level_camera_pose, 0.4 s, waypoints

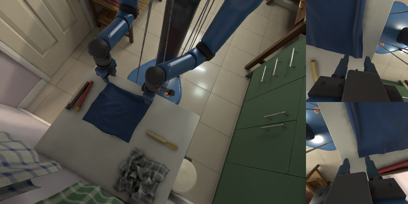R -174 691 344, -2 100 -4, -50 -5 -86, 44. L 41 691 235, -2 100 -5, 45 5 89, 44. Base. Camera 1521, 8 95 30, 100 -8 0
R457673336498600496450495414044 L510673309498600495545505589044 B500500500

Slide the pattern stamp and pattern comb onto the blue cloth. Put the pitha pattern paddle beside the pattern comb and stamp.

R442670333497600494417494445038 L522670289497600494545507589041
